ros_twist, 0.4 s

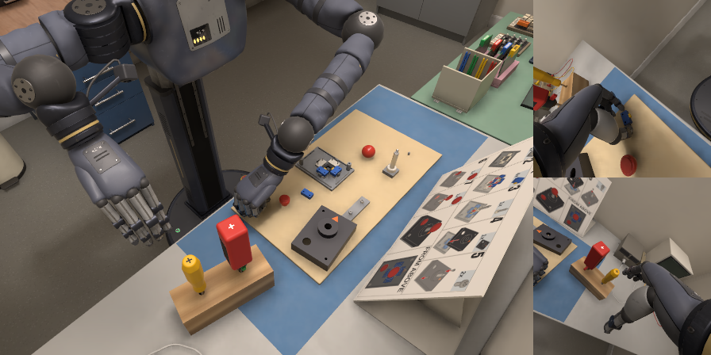R 419 -380 1111, 0 0 -100, 100 0 0, 96, tips 15 -12 123, 21 106 124, 4 106 125, -13 107 122, -28 104 102. L 414 -154 873, 0 0 -100, 25 97 0, 21, tips 15 -22 124, 15 -72 125, 6 -43 74, -10 -40 66, -22 -39 59. Base. Camera 819 -462 1585, -48 42 -77, 70 71 -5

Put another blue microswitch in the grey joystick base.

right_twist: {linear: {x: 0.000, y: 0.000, z: 0.000}, angular: {x: 0.00, y: 0.00, z: 0.00}}
right_gripper: {position: 0.096}
right_thumb: {thumb_x: 0.000, thumb_y: 0.000, thumb_z: 0.000}
right_index: {index_x: 0.000, index_y: 0.000, index_z: 0.000}
right_middle: {middle_x: 0.000, middle_y: 0.000, middle_z: 0.000}
right_ring: {ring_x: 0.000, ring_y: 0.000, ring_z: 0.000}
right_little: {little_x: 0.000, little_y: 0.000, little_z: 0.000}
left_twist: {linear: {x: 0.000, y: 0.000, z: -0.002}, angular: {x: 0.00, y: 0.00, z: 0.00}}
left_gripper: {position: 0.015}
left_thumb: {thumb_x: 0.000, thumb_y: -0.008, thumb_z: 0.000}
left_index: {index_x: 0.000, index_y: 0.008, index_z: 0.000}
left_middle: {middle_x: 0.000, middle_y: 0.000, middle_z: 0.000}
left_ring: {ring_x: 0.000, ring_y: 0.000, ring_z: 0.000}
left_little: {little_x: 0.000, little_y: 0.000, little_z: 0.000}
cmd_vel: {linear: {x: 0.000, y: 0.000}, angular: {z: 0.000}}
